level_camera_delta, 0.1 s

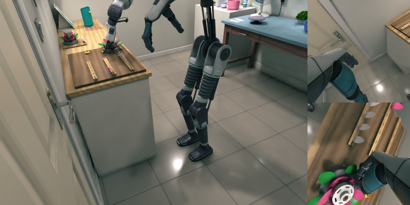R -389 494 1593, -46 66 60, -13 61 -78, 0, tips 22 47 153, 34 66 155, 9 67 154. L 27 250 822, 27 96 12, 87 -30 39, 119, tips 22 14 152, 30 -130 154, 6 -130 154. Base. Camera 1398, -4 56 83, 100 7 0

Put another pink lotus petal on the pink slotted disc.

R500500500t500500500i500501500m500501499 L500500500 B500500500
